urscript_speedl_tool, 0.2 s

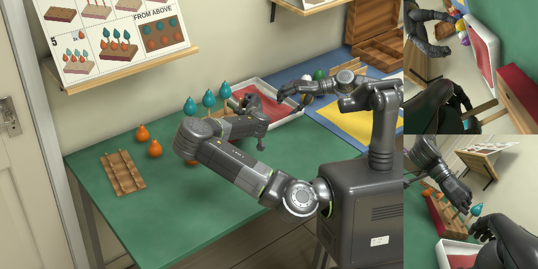R 323 988 1415, -58 82 3, -82 -58 -1, 62, tips 15 8 124, 21 85 125, 4 85 125, -13 86 121, -27 88 109. L 135 971 1388, -65 30 70, -73 3 -68, 2, tips 18 -33 107, 19 -56 108, 7 -44 64, -10 -43 57, -22 -41 52. Base. Camera 1083, 0 62 78, 100 0 0

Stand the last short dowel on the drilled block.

speedl(in_tool([0.000, 0.000, 0.000, 0.00, 0.00, 0.00]), a=5) # right
rq_move(89) # right
set_thumb([0.000, 0.000, 0.000]) # right
set_index([0.000, 0.000, 0.000]) # right
set_middle([0.000, 0.000, 0.000]) # right
set_ring([0.000, 0.000, 0.000]) # right
set_little([0.000, 0.000, 0.000]) # right
speedl(in_tool([0.015, -0.001, 0.010, 0.00, 0.00, 0.00]), a=5) # left
rq_move(255) # left
set_thumb([-0.001, -0.005, -0.004]) # left
set_index([0.000, 0.000, 0.000]) # left
set_middle([0.000, 0.000, 0.000]) # left
set_ring([0.000, 0.000, 0.000]) # left
set_little([0.000, 0.000, 0.000]) # left
set_base([0.000, 0.000, 0.00])
